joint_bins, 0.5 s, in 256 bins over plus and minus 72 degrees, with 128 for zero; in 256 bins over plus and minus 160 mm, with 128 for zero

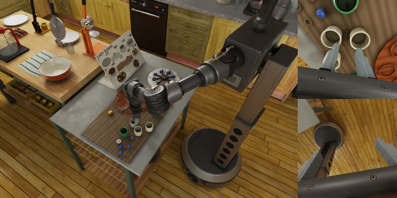R joints 3 136 19 129 -69 47 145, 323 -417 500, 0 0 -100, 0 -100 0, 110. L joints 80 79 -106 98 -65 -5 -12, 374 574 101, 0 0 -100, 87 -50 0, 33. Torso joints 868. Base. Camera -201 1068 1138, 46 -49 -75, -73 -68 0

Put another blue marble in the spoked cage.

128 128 128 128 128 128 128 255 120 136 126 112 138 136 107 77 128 128 128 128
